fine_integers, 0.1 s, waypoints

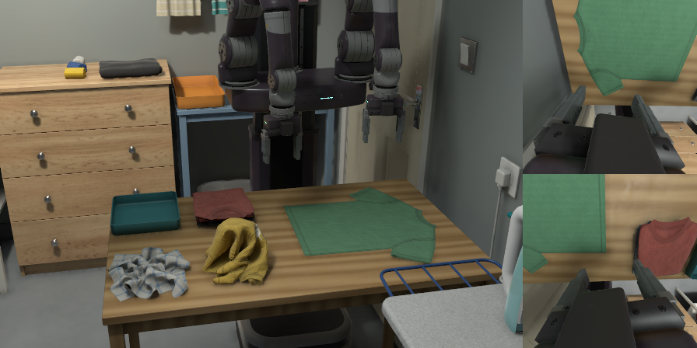R 328 -109 174, 0 0 -100, 16 -99 0, 83. L 352 181 220, 0 0 -100, -16 -99 0, 85. Base. Camera 1917 -449 792, -91 16 -38, 18 98 -1
32783,-10856,17442,31291,2555,-72,8324,35158,18093,21978,31295,-2571,-70,8499,0,0,0

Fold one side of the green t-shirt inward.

32555,-10203,16866,30930,5326,-95,7824,33049,18454,20479,31098,-4341,-85,8099,-7,12,1
